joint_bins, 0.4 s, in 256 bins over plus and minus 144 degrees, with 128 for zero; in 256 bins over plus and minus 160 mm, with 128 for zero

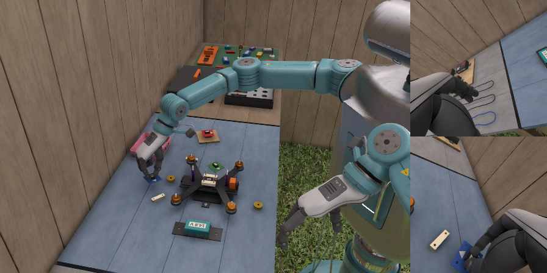R joints 93 42 -90 66 86 -45 5, 683 -270 56, -1 4 -100, 93 36 0, 1, tips 15 35 124, 16 57 126, 6 45 65. L joints 92 50 -55 140 69 -108 78, 425 187 227, 0 0 -100, -100 0 0, 96, tips 15 12 123, 21 -106 124, 4 -106 125. Torso joints 230. Base. Camera 737 564 744, -22 -80 -55, -97 25 1

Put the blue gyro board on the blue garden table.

125 126 128 124 127 131 127 1 128 128 128 128 128 128 128 128 128 128 128 128 128 128 128 128 255 128 128 128 128 128 128 128 128 128 128 128 128 128
